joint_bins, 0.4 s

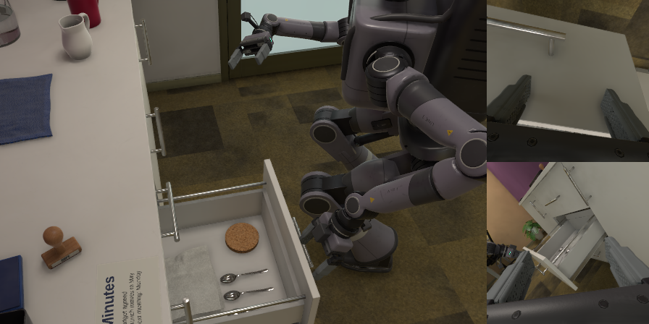R joints 15 26 -20 99 -74 59 -45, 445 -76 312, 19 98 -8, 88 -21 -44, 94. L joints 72 127 -133 130 7 -25 80, 159 504 169, 45 19 -87, -42 91 -2, 93. Torso joints 95. Camera 185 1160 1181, 15 -67 -73, -98 -21 0

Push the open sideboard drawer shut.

128 128 128 128 128 128 128 255 126 122 133 125 133 127 128 254 128
